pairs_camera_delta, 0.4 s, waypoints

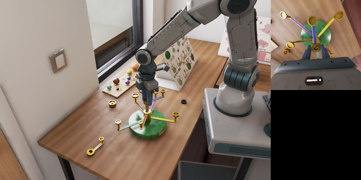R 51 45 974, 3 81 58, 46 51 -73, 33. Base. Camera 758, -3 -81 -58

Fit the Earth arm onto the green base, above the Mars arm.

position x=+1 y=+21 z=+16 rotation rx=+0.0 ry=+0.1 rz=+0.0 grip=-33 | base forward=+0 left=+0 turn_left=+0.0
